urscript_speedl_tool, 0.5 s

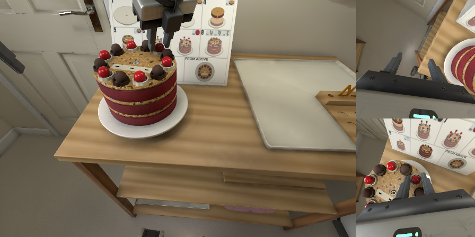R -47 165 399, -22 88 41, 88 0 48, 30. L -380 174 299, -4 97 26, 99 0 15, 68. Base. Camera 356, 0 74 67, 100 0 0

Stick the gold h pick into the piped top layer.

speedl(in_tool([0.046, 0.000, -0.087, 0.00, 0.00, 0.00]), a=5) # right
rq_move(185) # right
speedl(in_tool([0.000, 0.000, 0.000, 0.00, 0.00, 0.00]), a=5) # left
rq_move(96) # left
set_base([0.000, 0.000, 0.000])
